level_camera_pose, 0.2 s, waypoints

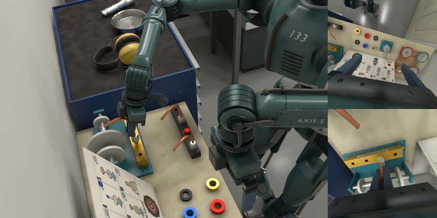R -191 884 777, -25 97 -8, 29 0 -96, 7. L 74 658 429, 0 100 0, 33 0 -94, 110. Base. Camera 997, -7 71 70, 100 10 0
R452721444475597492529500404007 L519664357500600500533500406110 B500500500

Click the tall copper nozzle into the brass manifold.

R452726444475596492529500404000 L518665357
